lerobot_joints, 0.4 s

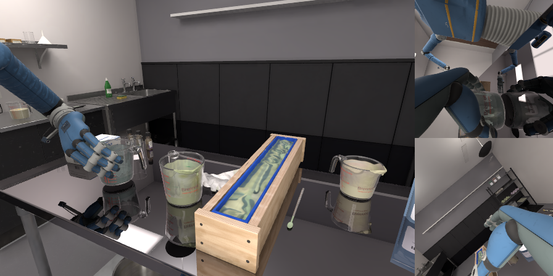R joints 160 42 -30 120 -71 54 85, 661 -479 1337, 56 78 -26, 83 -55 11, 154, tips 26 -17 196, 37 167 198, 7 168 200, -22 168 194. L joints 87 10 -31 40 -95 100 -16, 778 311 973, 45 -59 -67, 72 69 -12, 114, tips 27 -3 198, 38 -140 200, 7 -146 200, -21 -150 193. Torso joints 442. Camera 266 -333 1315, 84 44 -32, 45 -89 -2
{"right_j1.pos": 160.3, "right_j2.pos": 42.3, "right_j3.pos": -30.1, "right_j4.pos": 119.8, "right_j5.pos": -70.8, "right_j6.pos": 54.3, "right_j7.pos": 84.7, "right_grip.pos": 100, "right_thumb_x.pos": 26.4, "right_thumb_y.pos": -17.4, "right_thumb_z.pos": 196.3, "right_index_x.pos": 37.1, "right_index_y.pos": 167.1, "right_index_z.pos": 198.5, "right_middle_x.pos": 7.0, "right_middle_y.pos": 167.9, "right_middle_z.pos": 199.6, "right_ring_x.pos": -22.0, "right_ring_y.pos": 168.5, "right_ring_z.pos": 193.7, "left_j1.pos": 87.3, "left_j2.pos": 9.8, "left_j3.pos": -31.0, "left_j4.pos": 40.0, "left_j5.pos": -95.0, "left_j6.pos": 100.4, "left_j7.pos": -16.2, "left_grip.pos": 74, "left_thumb_x.pos": 27.2, "left_thumb_y.pos": -2.7, "left_thumb_z.pos": 198.2, "left_index_x.pos": 37.7, "left_index_y.pos": -139.6, "left_index_z.pos": 199.6, "left_middle_x.pos": 7.0, "left_middle_y.pos": -145.9, "left_middle_z.pos": 199.6, "left_ring_x.pos": -21.2, "left_ring_y.pos": -149.9, "left_ring_z.pos": 193.5, "t1.pos": 442.2}

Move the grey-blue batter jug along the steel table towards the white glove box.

{"right_j1.pos": 160.2, "right_j2.pos": 42.4, "right_j3.pos": -30.1, "right_j4.pos": 119.9, "right_j5.pos": -70.8, "right_j6.pos": 54.4, "right_j7.pos": 84.7, "right_grip.pos": 100, "right_thumb_x.pos": 26.3, "right_thumb_y.pos": -17.3, "right_thumb_z.pos": 196.4, "right_index_x.pos": 37.1, "right_index_y.pos": 167.0, "right_index_z.pos": 198.5, "right_middle_x.pos": 7.0, "right_middle_y.pos": 167.8, "right_middle_z.pos": 199.6, "right_ring_x.pos": -22.1, "right_ring_y.pos": 168.4, "right_ring_z.pos": 193.7, "left_j1.pos": 86.3, "left_j2.pos": 10.1, "left_j3.pos": -30.9, "left_j4.pos": 39.1, "left_j5.pos": -94.6, "left_j6.pos": 100.0, "left_j7.pos": -16.1, "left_grip.pos": 65, "left_thumb_x.pos": 21.9, "left_thumb_y.pos": -27.7, "left_thumb_z.pos": 198.2, "left_index_x.pos": 37.1, "left_index_y.pos": -126.5, "left_index_z.pos": 199.5, "left_middle_x.pos": 7.0, "left_middle_y.pos": -138.0, "left_middle_z.pos": 198.5, "left_ring_x.pos": -20.8, "left_ring_y.pos": -146.3, "left_ring_z.pos": 193.6, "t1.pos": 442.4}
